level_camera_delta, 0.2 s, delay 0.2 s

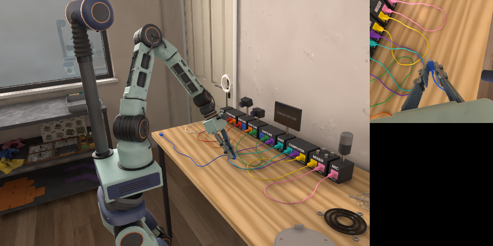R 171 590 1102, 41 87 -29, -57 0 -82, 18. Base. Camera 685, -2 36 93, 100 6 0

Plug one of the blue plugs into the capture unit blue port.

R544492579501466499482 B500500500
